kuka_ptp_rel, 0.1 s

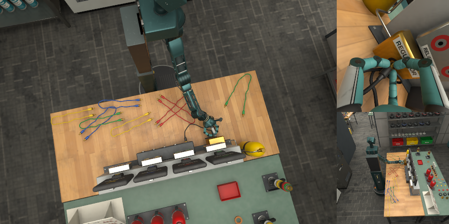R joints 78 29 48 -124 47 -168, 287 -614 58, 22 -89 -39, -84 -38 38, 15, tips 0 -16 138, 9 5 136, -17 10 139. Torso joints 695. Base. Camera -59 -564 1482, 3 14 -99, 98 -21 0

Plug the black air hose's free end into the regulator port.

PTP_REL {A1 0.07, A2 0.30, A3 -0.52, A4 0.20, A5 -0.07, A6 -0.31}
GRIP(0.0)
